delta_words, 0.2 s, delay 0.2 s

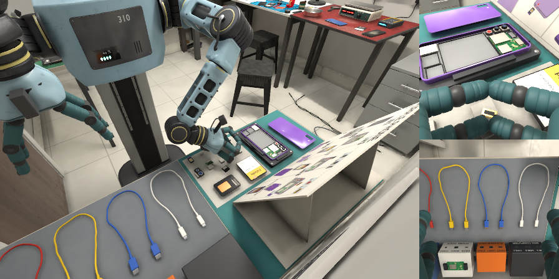R -256 251 245, 0 100 0, 83 0 56, 112, tips 19 -66 131, 19 66 131, -19 66 131, -19 -66 131. L 86 505 460, 86 49 13, 15 0 -99, 0, tips 19 6 109, 19 -7 109, -19 -7 108, -19 7 108. Base. Camera 1297, -2 71 70, 100 3 0

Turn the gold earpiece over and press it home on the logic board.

R right 0 tipaway 0 L right 1 down 3 away 1 tipaway 0 open 1t500504500i500497500m500496501r500503501
